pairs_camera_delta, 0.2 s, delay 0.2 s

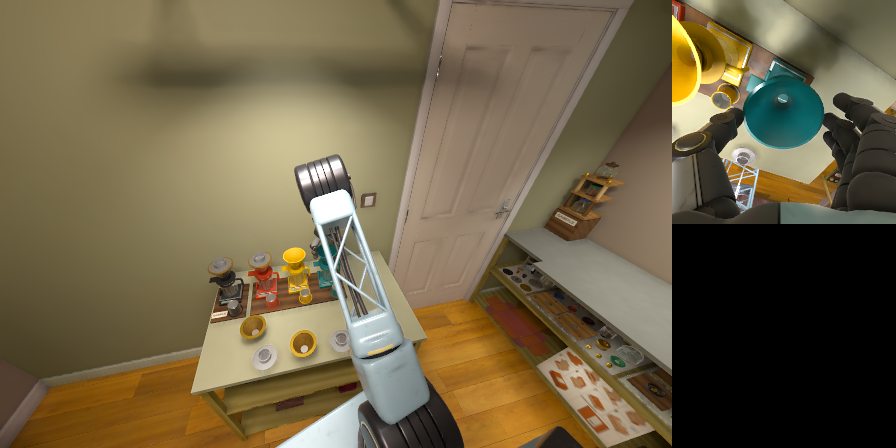R -48 129 1148, 1 81 59, 80 -36 48, 107, tips 0 -67 176, 30 72 178, 0 64 179, -30 72 178. Base. Camera 999, 0 -82 -58

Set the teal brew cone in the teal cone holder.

position x=+0 y=-11 z=-9 grip=+6 thumb thumb_x=+0 thumb_y=-4 thumb_z=+0 index index_x=+0 index_y=+2 index_z=+0 middle middle_x=+0 middle_y=+2 middle_z=+0 ring ring_x=+0 ring_y=+2 ring_z=+0 | base forward=+0 left=+0 turn_left=+0.0
